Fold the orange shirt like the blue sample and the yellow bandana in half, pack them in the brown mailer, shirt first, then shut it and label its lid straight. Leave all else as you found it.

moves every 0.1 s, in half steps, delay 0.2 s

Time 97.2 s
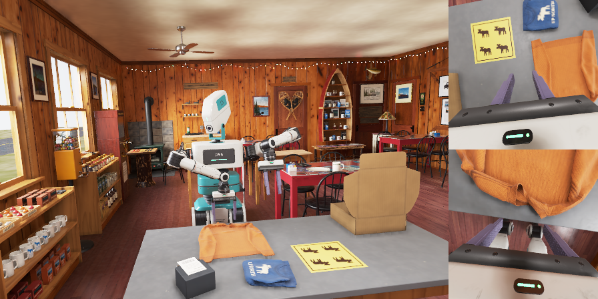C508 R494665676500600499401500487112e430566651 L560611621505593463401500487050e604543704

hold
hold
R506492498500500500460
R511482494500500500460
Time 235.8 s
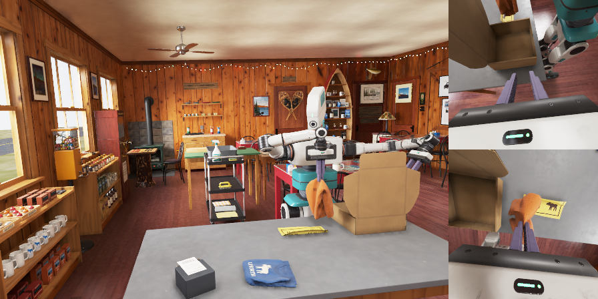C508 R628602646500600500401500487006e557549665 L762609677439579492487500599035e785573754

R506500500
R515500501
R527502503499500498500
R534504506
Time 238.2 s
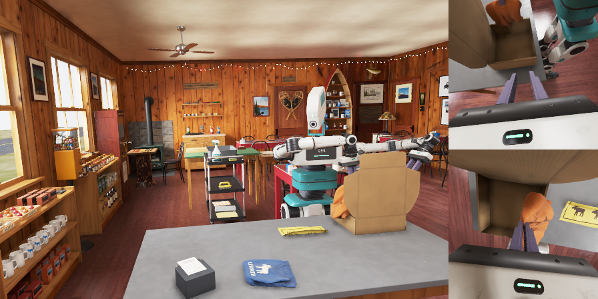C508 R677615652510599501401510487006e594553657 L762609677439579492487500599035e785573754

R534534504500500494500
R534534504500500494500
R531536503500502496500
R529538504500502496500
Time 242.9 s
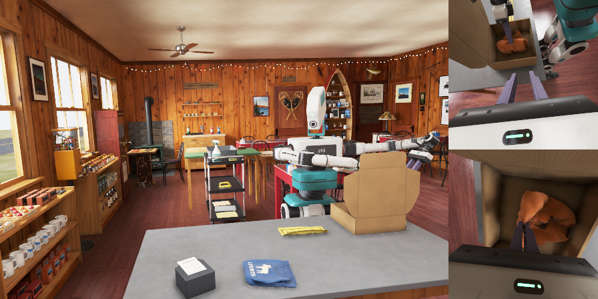C508 R701647655521598503403521488006e612572657 L762609677439579492487500599035e785573754

R520514503500500496500
R527518503
R527520505500500496500
R527520505500500494500 L500500500
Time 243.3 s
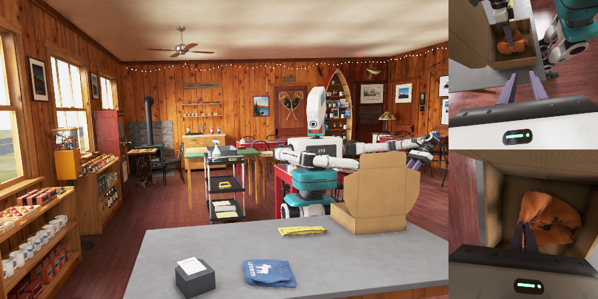C508 R704650656522597503403523488006e614574658 L762609677439579492487500599035e785573754

R529520502
R529518504500500496500
R529518504500502494500
R529518504500500494500
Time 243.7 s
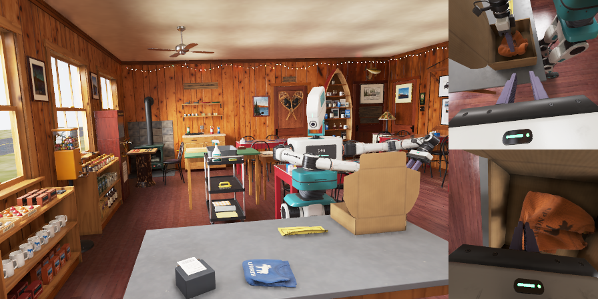C508 R710654657525597503404525487006e619577659 L762609677439579492487500599035e785573754

R529518504502500493500
R531516503
R525512503500500496500
R517510504500500496500
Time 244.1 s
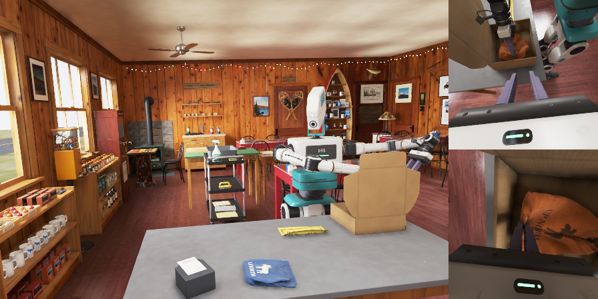C508 R717658657529596504405529488006e623581662 L762609677439579492487500599035e785573754

R508506499
hold
R500500500
hold
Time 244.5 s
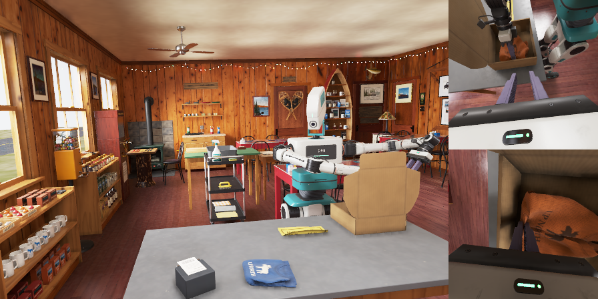C508 R720660658531595504406531488006e625583663 L762609677439579492487500599035e785573754

hold
R500500500500500500520
hold
hold
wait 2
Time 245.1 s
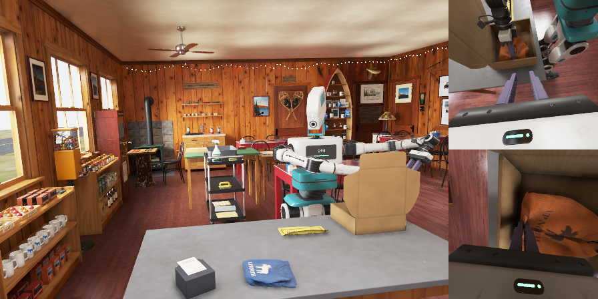C508 R720660658531595504406531488006e625583663 L762609677439579492487500599035e785573754

hold
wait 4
R500492500
R500480500
R497468499
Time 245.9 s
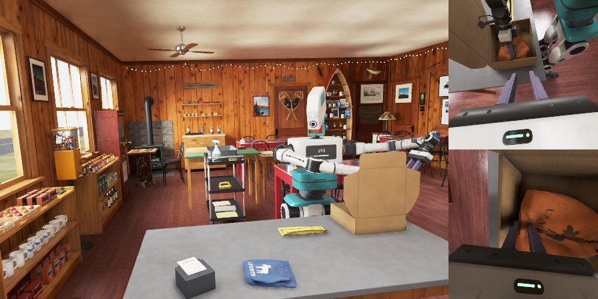C508 R720660658531595504406531488026e625583663 L762609677439579492487500599035e785573754

R496458500498498501500
R492452501496492501500
R485450499496486501500
R478456500494478500500
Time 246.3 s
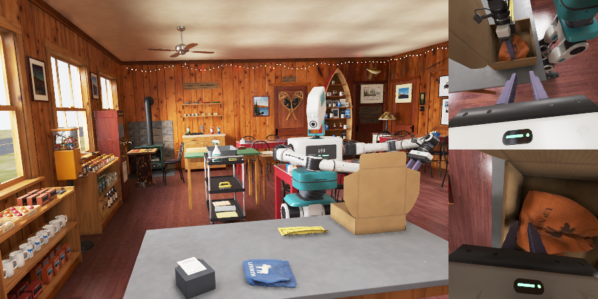C508 R719653658531595504406531487026e624579662 L762609677439579492487500599035e785573754

R475464501492472501500
R473468502492468501500
R472470500492468501500
R472470500490470502500
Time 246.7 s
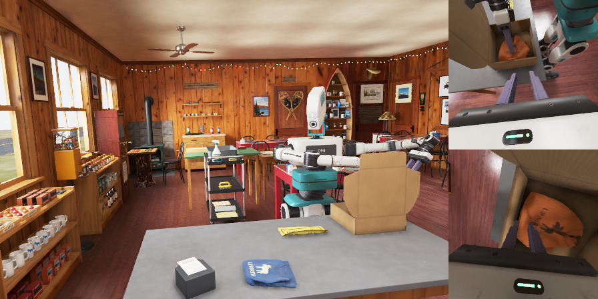C508 R715644658530595503409529471026e620574660 L762609677439579492487500599035e785573754

R473468502490470502500
R473468502492468501500
R472470500492468501500
R476476498491470499500
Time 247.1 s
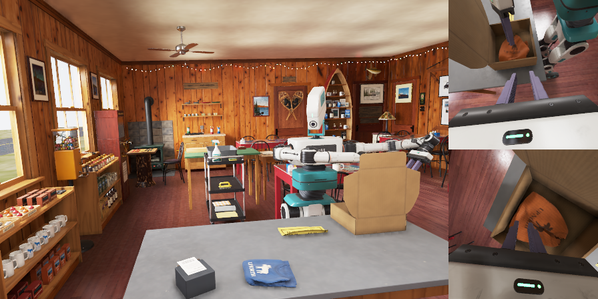C508 R709636658528596503418526448026e615569658 L762609677439579492487500599035e785573754

R478484500491470499500
R481492501491470499500
R485494499491470499500
R485496499491470499500
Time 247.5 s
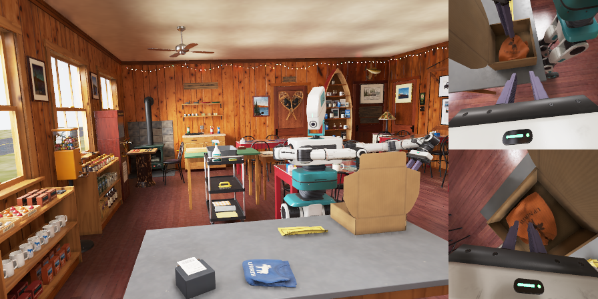C508 R703631658528596503433522428026e609567656 L762609677439579492487500599035e785573754

R485496499491470499500
R485496499490470497500
R485496499492470497500
R483496500493470498500
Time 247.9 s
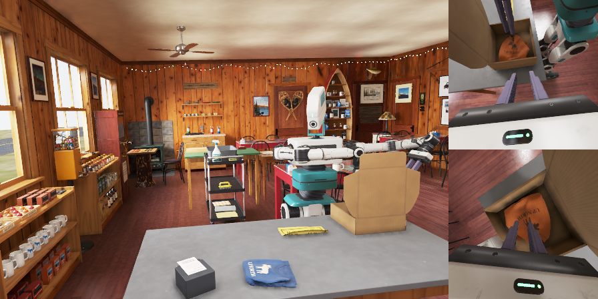C508 R700630658528596503452516414026e606567656 L762609677439579492487500599035e785573754

R483496500491470499500
R485496499490470497500
R485496499490468497500
R485496499491468499500
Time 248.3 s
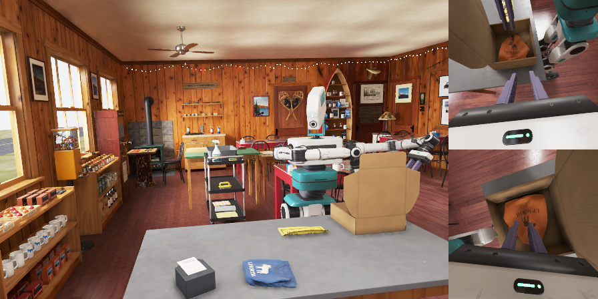C508 R696629658529596503474511404026e601567655 L762609677439579492487500599035e785573754

R485496499491470499500
R485496499493474498500
R487496499495478498500
R491496499496482500500
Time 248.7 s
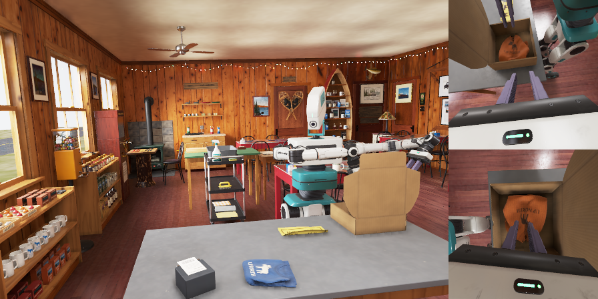C508 R693628658530595503498504400026e597567654 L762609677439579492487500599035e785573754

R494498500496488500500
R498500501498494501500
hold
R500500500
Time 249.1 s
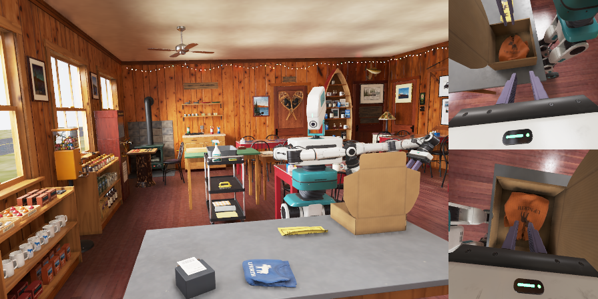C508 R690627658531595503512500401026e595567654 L762609677439579492487500599035e785573754

hold
R497500499500500500504
R495508498
R492518497500500504500
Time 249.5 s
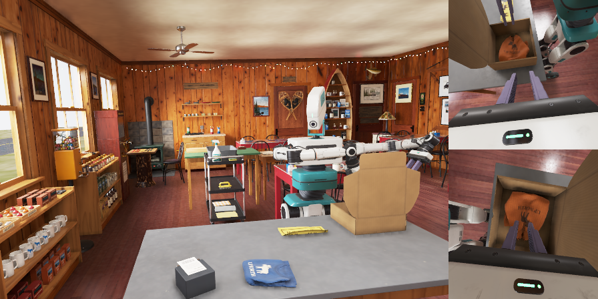C508 R690627658530595504513500401026e595567654 L762609677439579492487500599035e785573754

R486528497499500509500
R481536496498500511500
R477546491499500513500
R475552490499500515500
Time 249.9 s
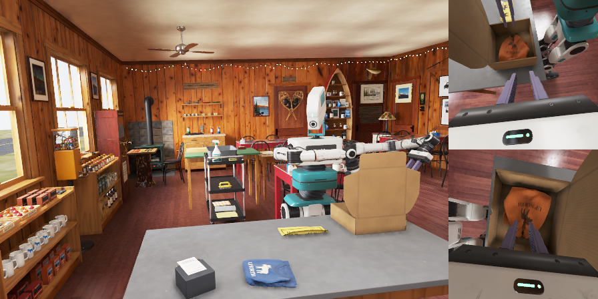C508 R688632657526596503513500401030e595568654 L762609677439579492487500599035e785573754

R473554491497500516500e509506501
R474552493497500514500
R477552491499502513500
R480554493498502511500
